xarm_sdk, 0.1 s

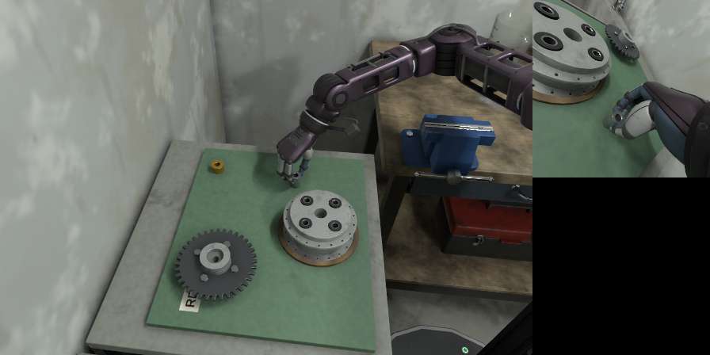R 500 -268 49, 0 0 -100, 75 66 -1, 16, tips 12 24 104, 21 52 106, 5 52 105, -8 34 53, -18 33 48. Base. Camera 482 349 693, 9 -68 -73, -99 -12 -1
arm.set_servo_cartesian([500.2, -267.7, 48.6, -179.7, 0.1, 131.5])
arm.set_gripper_position(168)
arm.move_thumb(12.2, 23.6, 104.5)
arm.move_index(20.6, 52.1, 105.8)
arm.move_middle(5.4, 52.0, 104.9)
arm.move_ring(-8.3, 33.6, 53.3)
arm.move_little(-18.0, 33.1, 48.4)
base.move(0.0, 0.0, 0.0)

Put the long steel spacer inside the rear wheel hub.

arm.set_servo_cartesian([500.3, -267.6, 48.4, -179.7, 0.0, 131.5])
arm.set_gripper_position(8)
arm.move_thumb(14.3, 41.8, 98.7)
arm.move_index(18.3, 42.1, 101.9)
arm.move_middle(5.2, 45.1, 102.0)
arm.move_ring(-8.3, 33.6, 51.3)
arm.move_little(-17.0, 34.1, 46.4)
base.move(-0.1, 0.0, 0.0)
